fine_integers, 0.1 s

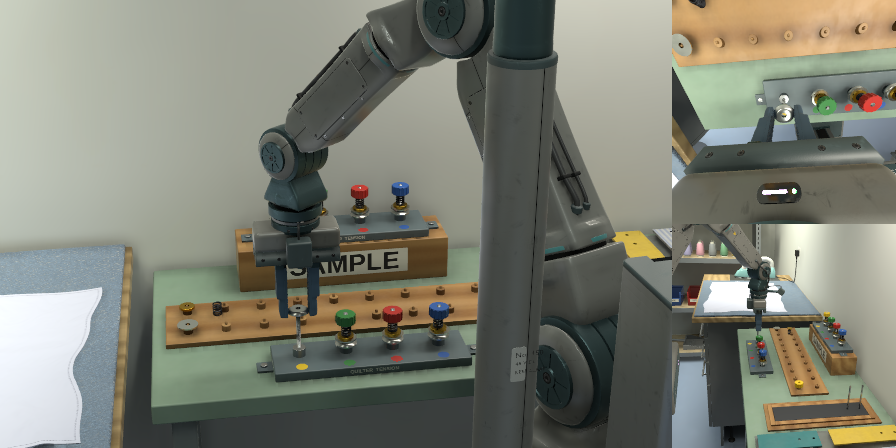R 477 227 89, 0 0 -100, -8 -100 0, 28. Base. Camera -845 465 791, 90 -20 -40, -22 -97 -2
47677,22700,8851,-31361,1203,31,2777,0,0,0

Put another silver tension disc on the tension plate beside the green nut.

47682,22713,8339,-31357,1340,31,1778,-12,2,-2
